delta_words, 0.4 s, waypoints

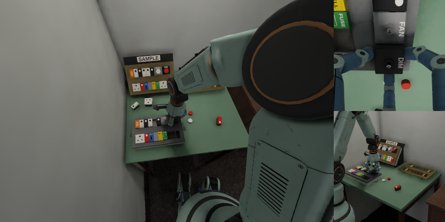R 38 601 305, -3 100 -1, 37 2 93, 43, tips 0 -32 146, 27 15 146, -22 12 145. Base. Camera 666, 0 87 50, 100 0 0

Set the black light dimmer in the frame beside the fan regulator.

R down 10 cw 1 close 14t500516495i482487492m516491493 B500500500
